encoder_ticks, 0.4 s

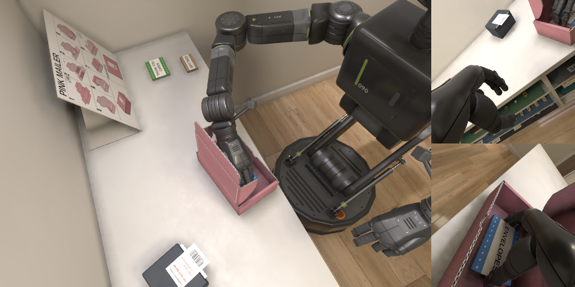R joints 93 38 -86 92 105 -58 -43, 524 -71 28, 9 0 -100, 1 100 0, 96, tips 15 -13 122, 21 107 123, 4 108 124, -13 107 121, -28 103 103. L joints 73 76 -39 139 77 -86 47, 390 261 144, 0 0 -100, -98 20 0, 43, tips 15 -18 124, 23 -76 125, 7 -76 125, -10 -40 66, -22 -39 59. Torso joints 183. Base. Camera 731 202 781, -23 -45 -86, -85 52 -5
3102,2480,1074,3096,3243,1384,1556,96,15,-13,122,21,107,123,4,108,124,-13,107,121,-28,103,103,2873,2916,1605,3633,2925,1070,2584,43,15,-18,124,23,-76,125,7,-76,125,-10,-40,66,-22,-39,59,183,0,0,2048

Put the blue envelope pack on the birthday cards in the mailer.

3102,2480,1074,3097,3242,1385,1556,96,15,-16,122,21,110,122,4,112,122,-13,111,120,-28,105,102,2874,2915,1605,3632,2925,1069,2584,43,15,-18,124,23,-76,125,6,-76,125,-10,-40,66,-21,-39,60,183,0,0,2048
